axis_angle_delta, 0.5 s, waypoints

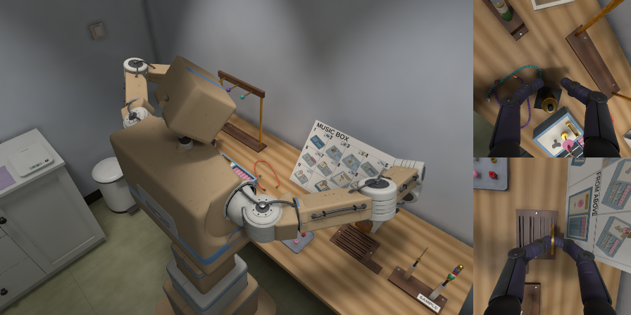R 474 -402 117, 1 32 -95, 100 0 1, 0, tips 0 -7 146, 0 8 146. L 420 458 152, 30 12 -95, 79 -59 17, 28, tips 0 23 146, 0 -22 147. Base. Camera -314 -570 1069, 49 54 -69, 71 -70 -4

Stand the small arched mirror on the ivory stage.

right position: -1.8 12.3 3.8; rotation: 0.04 0.04 1.00 3.4; thumb: 0.0 1.5 -0.7; index: 0.0 -2.2 -1.2
left position: 0.0 0.0 -0.1; gripper: 2.9; thumb: 0.0 0.1 -0.1; index: 0.0 -0.1 0.0
base: 0.0 0.0 0.0
